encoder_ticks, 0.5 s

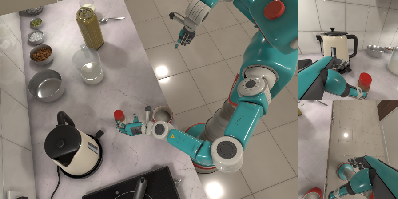R joints 120 12 -93 91 -74 94 -7, 331 37 1175, 19 55 -82, 4 -83 -55, 63, tips 10 -8 81, 14 69 82, 3 70 83, -8 70 80, -19 69 68. L joints 57 92 -74 101 20 -18 139, 391 361 1073, 68 -45 -57, -57 -82 -4, 58, tips 10 4 82, 14 -63 84, 3 -66 83, -8 -66 80, -19 -66 69. Torso joints 462. Camera 182 581 1807, 21 -40 -89, -90 -44 -1
3408,2180,990,3081,1203,3115,1969,63,10,-8,81,14,69,82,3,70,83,-8,70,80,-19,69,68,2697,3092,1207,3202,2279,1838,3630,58,10,4,82,14,-63,84,3,-66,83,-8,-66,80,-19,-66,69,462

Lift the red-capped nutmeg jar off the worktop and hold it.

3331,2200,998,3005,1308,3084,2155,63,10,-8,81,14,69,82,3,70,83,-8,70,80,-19,69,68,2445,2905,1374,3019,1855,1842,4035,58,10,4,82,14,-65,82,3,-66,83,-8,-66,80,-19,-66,70,462
